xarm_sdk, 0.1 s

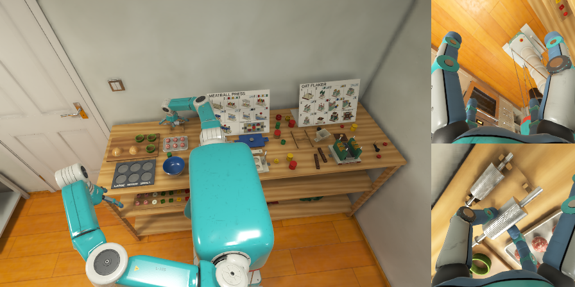R 254 -806 83, -2 -26 -97, 1 97 -26, 22, tips 0 -19 122, 98 0 107, 0 17 122, -98 0 107. L 468 -38 417, 1 0 -100, 0 -100 0, 126, tips 0 73 123, 73 0 123, 0 -73 123, -73 0 123. Base. Camera 56 389 1211, -5 -65 -76, -99 12 -4
right.set_servo_cartesian([253.5, -805.9, 83.4, -165.1, -0.8, 179.2])
right.set_gripper_position(150)
right.move_thumb(0.0, -18.9, 122.4)
right.move_index(97.9, 0.0, 106.8)
right.move_middle(0.0, 16.9, 122.4)
right.move_ring(-97.9, 0.0, 106.8)
left.set_servo_cartesian([467.6, -37.7, 417.3, -179.9, -0.4, -0.3])
left.set_gripper_position(850)
left.move_thumb(0.0, 72.7, 123.1)
left.move_index(72.8, 0.0, 123.1)
left.move_middle(0.0, -72.8, 123.1)
left.move_ring(-72.8, 0.0, 123.1)
base.move(0.0, 0.0, 0.0)

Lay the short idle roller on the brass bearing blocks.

right.set_servo_cartesian([265.2, -785.5, 108.1, -166.5, -1.3, 181.7])
right.set_gripper_position(50)
right.move_thumb(0.0, 6.4, 106.0)
right.move_index(98.2, 0.0, 106.5)
right.move_middle(0.0, -16.9, 95.9)
right.move_ring(-98.1, 0.0, 106.6)
left.set_servo_cartesian([467.3, -37.0, 417.4, -179.9, -0.5, -0.2])
